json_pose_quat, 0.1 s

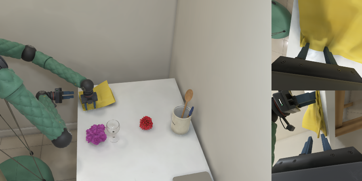R 563 -167 54, 80 -58 -18, -12 13 -98, 30. L 577 -333 14, 0 0 -100, 81 -58 0, 49. Camera -340 -1418 1446, 59 44 -67, 60 -80 1
{"right": {"position": [0.563, -0.167, 0.054], "rotation": [0.303, -0.336, 0.689, -0.566], "gripper": 0.030}, "left": {"position": [0.577, -0.333, 0.014], "rotation": [0.000, -0.890, -0.456, 0.001], "gripper": 0.049}}

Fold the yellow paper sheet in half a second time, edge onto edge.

{"right": {"rotation": [0.302, -0.336, 0.689, -0.567]}, "left": {"position": [0.576, -0.333, 0.009], "rotation": [0.000, -0.890, -0.455, 0.000], "gripper": 0.050}}
